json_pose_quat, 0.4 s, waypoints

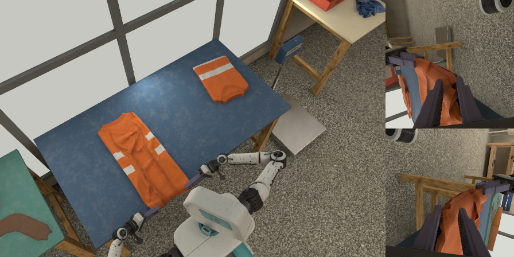R 355 -101 15, 8 86 -50, 8 49 87, 32. L 350 122 16, 10 -86 -50, -10 49 -87, 24. Base. Camera -78 250 1684, 38 -31 -87, -60 -80 3
{"right": {"position": [0.355, -0.101, 0.015], "rotation": [0.012, 0.056, 0.863, 0.502], "gripper": 0.032}, "left": {"position": [0.350, 0.122, 0.016], "rotation": [0.021, -0.068, 0.863, -0.499], "gripper": 0.024}, "base": [0.000, 0.000, 0.000]}

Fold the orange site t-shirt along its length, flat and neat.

{"right": {"position": [0.356, -0.105, 0.013], "rotation": [0.012, 0.055, 0.863, 0.502], "gripper": 0.000}, "left": {"position": [0.351, 0.125, 0.013], "rotation": [0.021, -0.068, 0.863, -0.500], "gripper": 0.000}}
